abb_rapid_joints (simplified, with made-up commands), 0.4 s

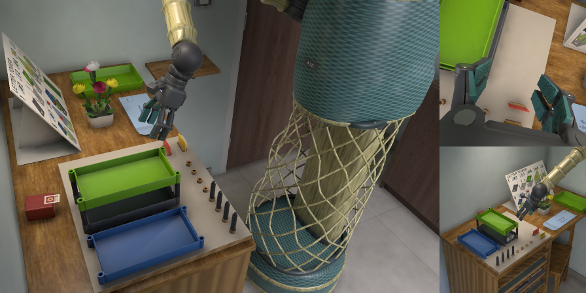R joints 117 29 54 115 72 59 96, 749 -51 169, 46 -2 -89, -7 -100 -2, 80. Torso joints 775. Base. Camera 1110 804 838, -46 -64 -62, -85 52 8
MoveAbsJ [116.7,28.9,53.9,115.0,72.2,58.7,95.6], v10, fine, tool0;
g_MoveTo 80.2;
Set_torso [775.4];
Set_base [0.0,0.0,0.0];

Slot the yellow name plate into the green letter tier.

MoveAbsJ [116.2,33.1,50.8,125.9,64.3,61.0,104.3], v300, fine, tool0;
Set_base [0.1,0.0,0.0];
